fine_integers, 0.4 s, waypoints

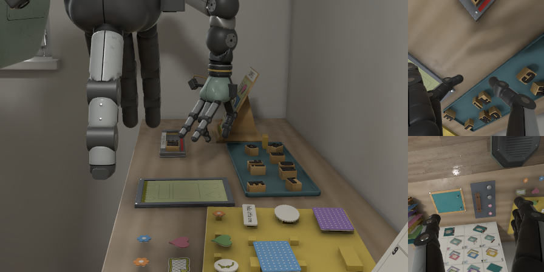R 365 -482 291, 0 0 -100, 0 100 0, 126, tips 0 -75 145, 23 74 147, 0 74 147, -23 74 147. L 482 283 84, -4 -2 -100, 70 71 -4, 45, tips 0 32 144, 23 -100 132, 0 -31 146, -23 -101 131. Base. Camera 434 -887 398, 1 96 -26, 100 -1 1
36538,-48158,29143,2,-31399,-16,12610,0,-7530,14509,2303,7363,14674,0,7363,14674,-2303,7363,14674,48176,28309,8368,-11876,-28785,488,4493,0,3212,14443,2303,-9963,13184,0,-3051,14639,-2303,-10111,13056,0,0,0

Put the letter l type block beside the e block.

36558,-48165,29128,0,-31405,-20,12610,0,-7528,14510,2303,7360,14675,0,7360,14675,-2303,7360,14675,54767,21230,8398,-5569,-30779,468,4530,0,3244,14445,2303,-10323,12820,0,-3070,14637,-2303,-10287,12889,3,4,-3
